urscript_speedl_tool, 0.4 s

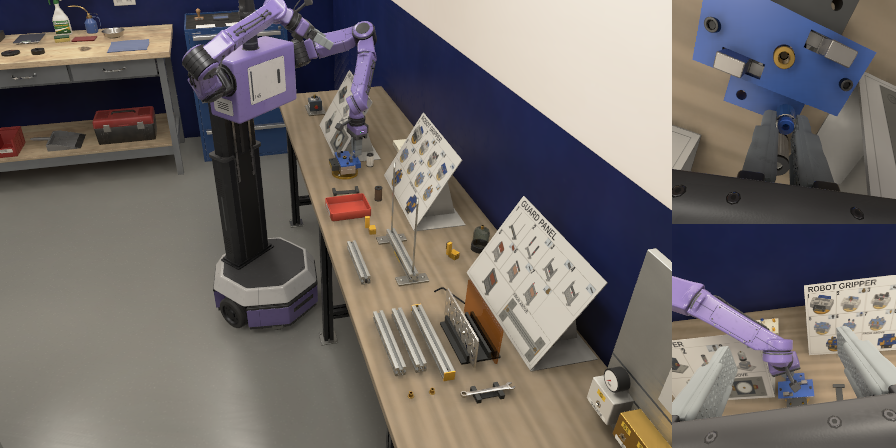R -49 578 2099, 79 57 23, 28 0 -96, 94. L 69 1055 2180, 0 100 0, -41 0 91, 16. Base. Camera 1138, -1 54 84, 100 2 0

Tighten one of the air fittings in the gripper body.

speedl(in_tool([0.000, 0.000, 0.000, 0.00, 0.00, 0.00]), a=5) # right
rq_move(0) # right
speedl(in_tool([0.003, -0.012, 0.000, 0.00, 0.00, 1.66]), a=5) # left
rq_move(255) # left
set_base([0.000, 0.000, 0.000])
